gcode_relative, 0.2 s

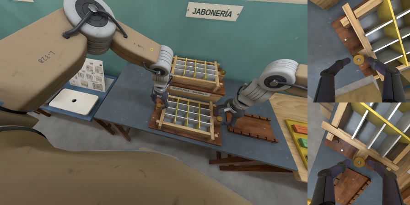R 401 -274 88, 0 0 -100, 87 49 0, 40, tips 0 -28 146, 0 28 147. L 400 69 89, 0 0 -100, -45 -90 0, 40, tips 0 29 146, 0 -28 146. Base. Head 15 57. Camera 86 16 604, 52 14 -84, 26 -97 0

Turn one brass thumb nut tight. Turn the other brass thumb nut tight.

T1 G91 G1 X-4.1 Y-2.9 Z20.1 A0.0 B0.0 C0.0 S57.6
T1 M100 (thumb) 0.0 -10.1 1.1
T1 M100 (index) 0.0 10.2 0.0
T2 G91 G1 X-1.9 Y5.1 Z20.6 A0.0 B0.0 C0.0 S58.5
T2 M100 (thumb) 0.0 10.1 -0.1
T2 M100 (index) 0.0 -9.6 -0.3
